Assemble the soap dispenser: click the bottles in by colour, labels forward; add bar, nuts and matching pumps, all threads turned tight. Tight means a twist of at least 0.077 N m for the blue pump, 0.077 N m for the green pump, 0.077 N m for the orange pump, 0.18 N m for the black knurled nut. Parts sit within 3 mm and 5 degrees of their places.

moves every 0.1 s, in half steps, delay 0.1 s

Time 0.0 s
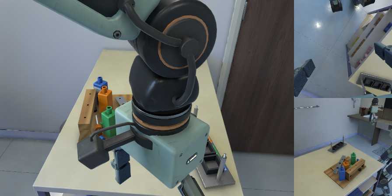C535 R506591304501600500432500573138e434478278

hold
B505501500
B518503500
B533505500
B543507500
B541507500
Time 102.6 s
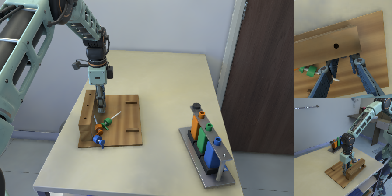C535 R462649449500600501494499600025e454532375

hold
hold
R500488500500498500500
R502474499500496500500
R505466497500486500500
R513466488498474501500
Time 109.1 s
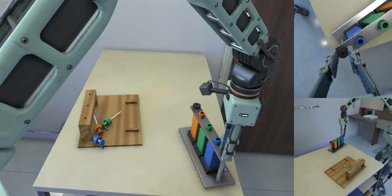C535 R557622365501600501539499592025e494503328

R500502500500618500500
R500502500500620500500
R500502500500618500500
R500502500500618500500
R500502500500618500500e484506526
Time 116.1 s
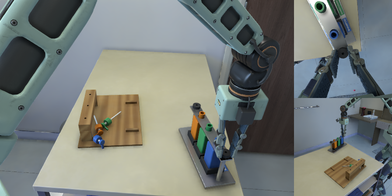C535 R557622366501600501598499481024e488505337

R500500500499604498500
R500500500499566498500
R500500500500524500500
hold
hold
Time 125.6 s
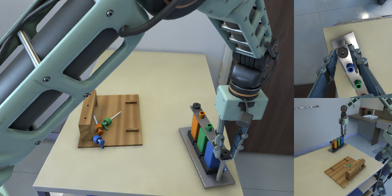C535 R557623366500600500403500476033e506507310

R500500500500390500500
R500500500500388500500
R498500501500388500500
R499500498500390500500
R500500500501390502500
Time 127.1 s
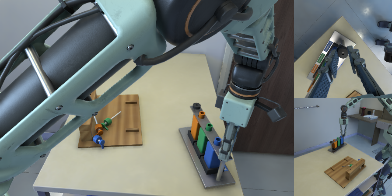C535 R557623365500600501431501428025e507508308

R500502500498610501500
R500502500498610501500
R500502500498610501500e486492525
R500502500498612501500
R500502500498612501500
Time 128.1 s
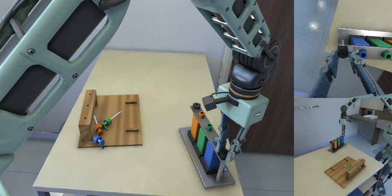C535 R557622365500600501469499595025e497504323

R500502500500610500500
R500502500499610498500e483500524
R500500500497610500500
R500500500498610501500
R500500500500610500500
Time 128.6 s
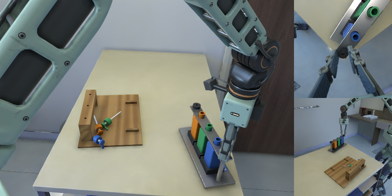C535 R557622366501600501573499568025e493503330

R500500500500612500500
R500500500498610501500
R500500500498610501500
R500500500500610500500
R500500500499610498500
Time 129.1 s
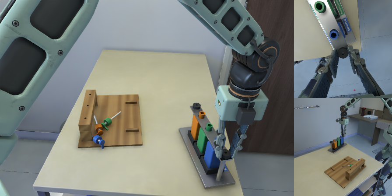C535 R557623366501600501598499481025e488505338

R500500500497604500500
R500500500500566500500
hold
hold
hold
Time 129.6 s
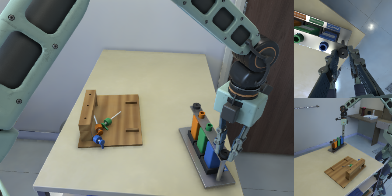C535 R557623366501600501571500429025e485506342

R500500500498498501510
R500500500498490501507
R500500500500454500500
R502500499502414499500e516490471
R502500499500394500500
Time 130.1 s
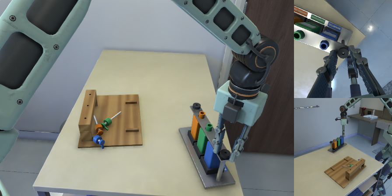C535 R557623366501600500585499448032e487505339

R500500500500390500500
R498500501500388500500
R500500500500388500500
R500500500500390500500
R500500500500390500500
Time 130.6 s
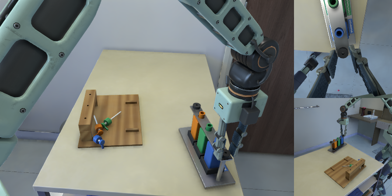C535 R557623366501600500583499555032e491504332

R500500500501390502500
R500500500501390502500
R500500500500390500500e523500466
R500500500500388500500
R500500500500388500500
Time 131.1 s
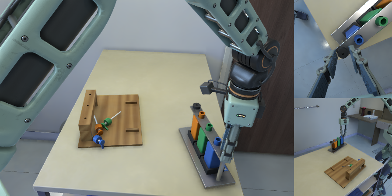C535 R557622366501600501506499600032e497504323

R500500500500390500500
R500500500500390500500
R500500500500390500500
R500500500500390500500
R500500500500388500500
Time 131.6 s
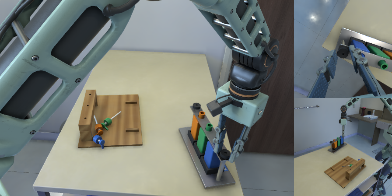C535 R557623366501600500417500556032e501505316

R500502500500390500500
R500502500500390500500
R498500501500388500500
R498498501500388500500
R500500500500388500500e524518468
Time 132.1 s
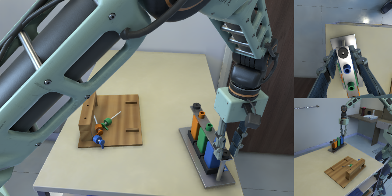C535 R557623366501600500410501457032e506507309

R500500500500390500500
R500500500500390500500
R500500500500390500500
R500502500500390500500
R500502500500396500491
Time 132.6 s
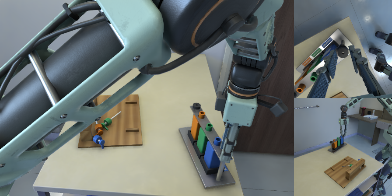C535 R557623366501600500501500400032e512512302

R500500500500436500500
R500500500500486500500
R500500500500548500500
R500500500500594500497
R500500500500614500500e485484523
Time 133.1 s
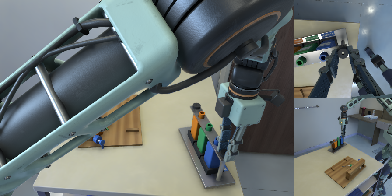C535 R557623365501600500494500400025e511512302

R500500500500618500500
R500500500500620500500
R500500500500620500500
R500500500500618500500
R500500500500620500500
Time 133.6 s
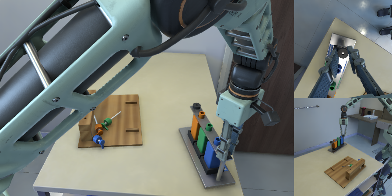C535 R557623365500600501408500460025e506507310

R500500500498620501500
R500500500498620501500
R500500500500618500500
R500500500500618500500
R500500500498616501500
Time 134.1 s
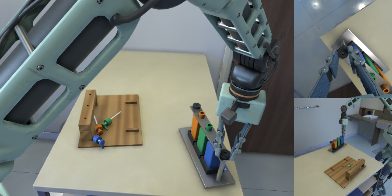C535 R557623365500600501417500556024e501504318

R500500500498618501500e483496527
R500500500499618498500
R500500500499618498500
R500500500500620500500
R500500500500618500500
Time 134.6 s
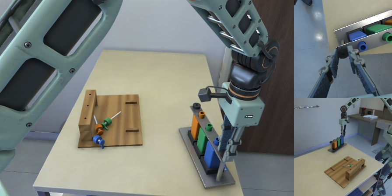C535 R557623366501600501523499597024e495503326

R500500500500618500500
R500500500500618500500
R500500500500620500500e484504526
R500500500498620501500
R500500500500620500500
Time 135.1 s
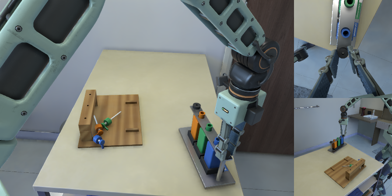C535 R557623366501600501594499534026e491504334

R500500500499614498490
R501500502499582498500
R501500502500548500495
R501500502500530500500
R501500502500524500491
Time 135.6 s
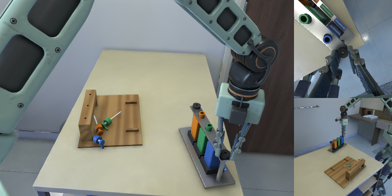C535 R557623366501600500592499461025e487505339

R500500500500516500490
R500500500500506500490
hold
hold
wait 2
R500500500500502500510
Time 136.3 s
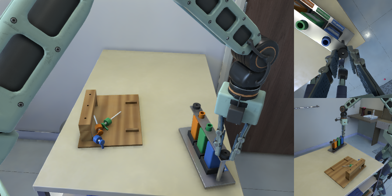C535 R557623366501600500589499454025e487506340

R500500500500502500509
hold
hold
hold
hold
R500486500500498500500
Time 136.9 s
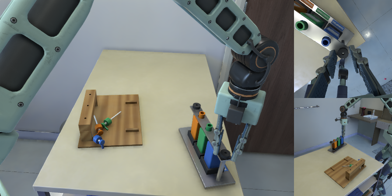C535 R557623366501600500588499453034e487506340

R500470500500494500500
R494456505500474500500
R483454510500452500500
R457468529500430500500
R432490546500416500503
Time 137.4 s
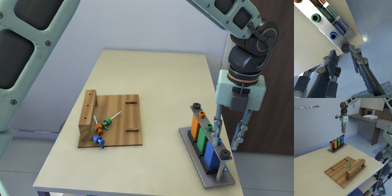C535 R552613368501600500599499484034e482500336

R411512564500406500500
R400526570500404500500
R395532573500404500500
R395534573500406503500
R395534573500406503500
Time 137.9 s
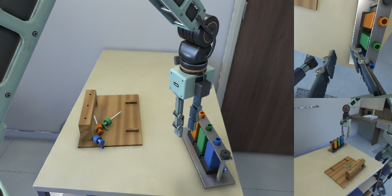C535 R523620389501600500568499573037e475497338

R395536573500404500500e490508520
R395534573502406499500
R395534573501406502500
R395534573501404502500
R395534573500404500500
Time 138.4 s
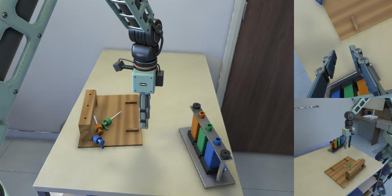C535 R498629407501600501494499600037e472501345

R396532572500406500500
R401532568501412502500
R414528559501424502500
R433522548503438500500
R456514531503458500500
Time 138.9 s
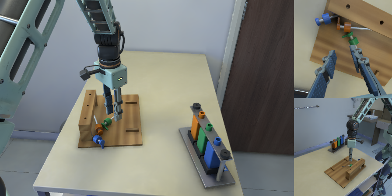C535 R473637424501600501426500568037e468510357

R471508518500476500500
R487504509500490500500
hold
hold
hold
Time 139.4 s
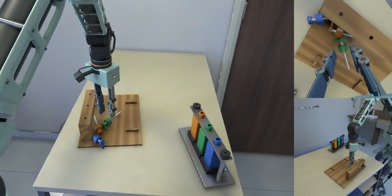C535 R469638427501600501419500559037e467512359

R500508500
R500520500
R500536500
R501544502
R502540499
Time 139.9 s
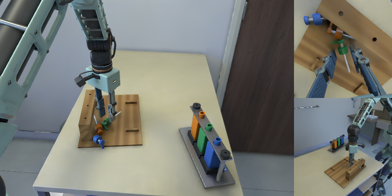C535 R469645427500600501419500559037e468516361

R503526500
R500512500502498499500
hold
R500500500500500500500
R502500499500500500478
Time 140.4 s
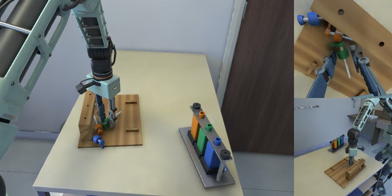C535 R470648427501600501419500559037e468518363

hold
hold
hold
hold
hold
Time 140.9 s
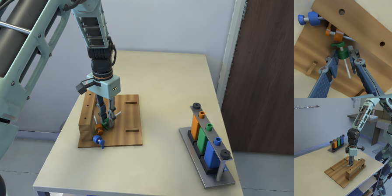C535 R470649427501600501419500558025e468518363

hold
hold
R504486502
R508472504499498498500
R513464501497490492500
R520464493493480483500
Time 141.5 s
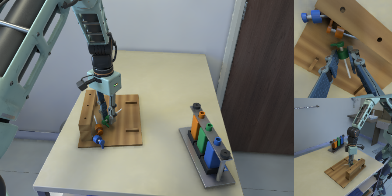C535 R471644427503600501417502556025e467515361

R540456484486466473500
R563448475479452464500e471480494
R588446461469442456500
R605444454459438453500
R613444451452438453500
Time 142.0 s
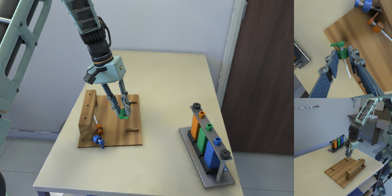C535 R490630419538592487409539510025e460511360

R615442452446440455500
R615440452439444456500
R614440450432450457500
R614442450428456461500
R613442451423462462500
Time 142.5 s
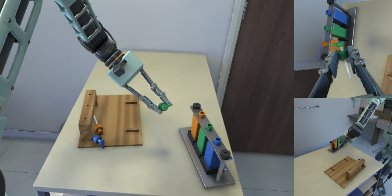C535 R521614406578557473440553440025e456513363

R613442451420468464500
R605446451420476464500
R588462459426484469500
R568482471434490473500
R540502484454494481500
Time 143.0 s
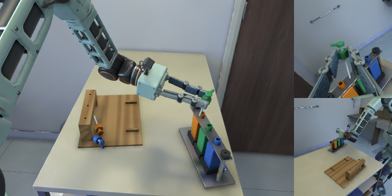C535 R546602394594510466466511407025e457525371

R519512492472496488500
R505510497487498495500
hold
hold
hold
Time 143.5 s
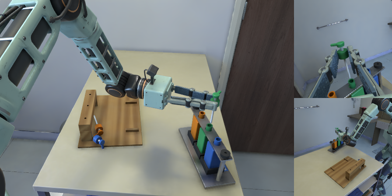C535 R548604393595500468468500405025e457531374

R500504497501496502500
R500510497501490504500
R499520498501490504500
R497534500501494502500
R498558501
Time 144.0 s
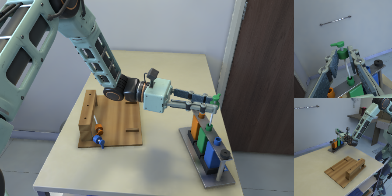C535 R548608393596502473473500404025e457531374

R500572500500498500500
R502562499e513548515
R500542500
R500522500
R498508501
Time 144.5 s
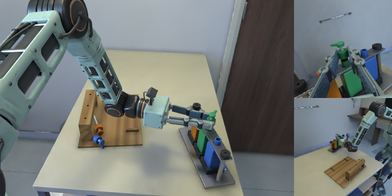C535 R548622393596502474474500403025e459542378

R500502500
hold
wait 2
R500502500
hold
hold
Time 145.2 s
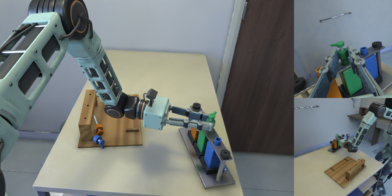C535 R548622393597502474474500403025e459543378

hold
R498500501
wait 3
R500502500
R500506500
R500510500
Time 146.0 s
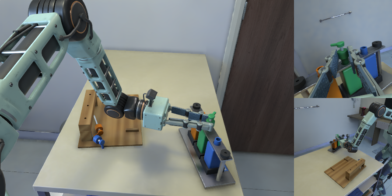C535 R548623393597502474474500403025e459543378

R500512500
R500508500
hold
hold
R500504500501500502510
hold
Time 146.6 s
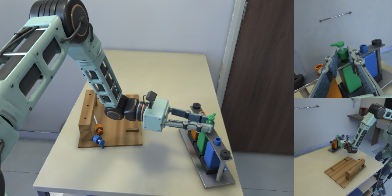C535 R548624393597502474474500403026e459544378

hold
hold
hold
hold
R490498503500500503500
R480496507497500510500
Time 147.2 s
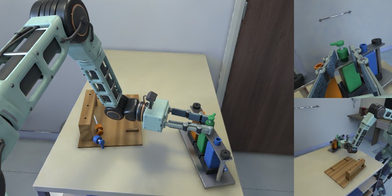C535 R548624393596503474474501403035e458544378

R484484504494498529500
R494472502489496550500
R500462497487492568500
R499458498485488582500
R499454498487482585500
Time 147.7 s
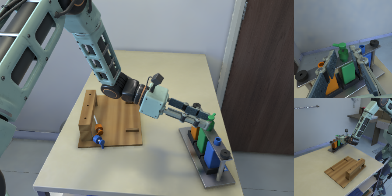C535 R545618394589540476482482403035e466514361

R501458502491478580500
R504466502494476578500
R510476500498472576500
R518484497502470575504
R524496495506468574500
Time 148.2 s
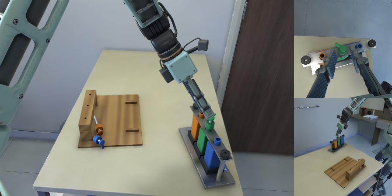C535 R546609394544589488521477405035e484500334

R527504493511468571500
R524508493510476552500
R515508494508484531500
R504506499503492515500
hold
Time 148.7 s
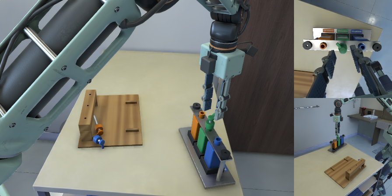C535 R552609392501600500548499412039e503510325

hold
R498502501
R500510500
R500520500
R499536498
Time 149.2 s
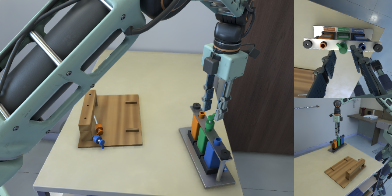C535 R552610392501600500548500412039e504511325

R499544498
R500538500
R500526500
hold
hold
